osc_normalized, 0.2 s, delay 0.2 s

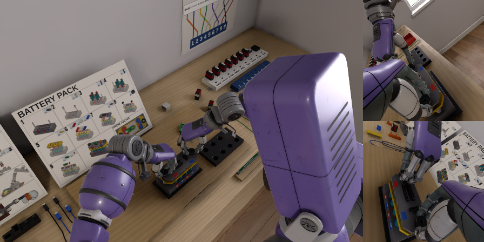R 479 -111 121, 0 -1 -100, 70 71 -1, 16, tips 15 30 124, 24 62 125, 6 62 125, -10 42 57. L 480 15 122, 0 0 -100, 11 99 0, 16, tips 15 -32 124, 23 -64 125, 6 -63 126, -10 -42 57. Base. Camera 108 333 889, 47 -49 -73, -70 -71 3

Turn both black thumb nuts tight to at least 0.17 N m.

[0.003, 0.003, 0.000, 0.008, 0.000, -0.542, 0.96, 0.000, -0.015, 0.004, 0.000, 0.000, 0.000, -0.002, 0.006, 0.001, 0.000, 0.000, 0.000, 0.001, -0.003, 0.000, 0.000, 0.000, -0.573, 0.97, -0.004, 0.017, 0.006, 0.000, 0.000, 0.000, 0.001, -0.002, -0.001, 0.000, 0.000, 0.000, 0.000, 0.000, 0.000]
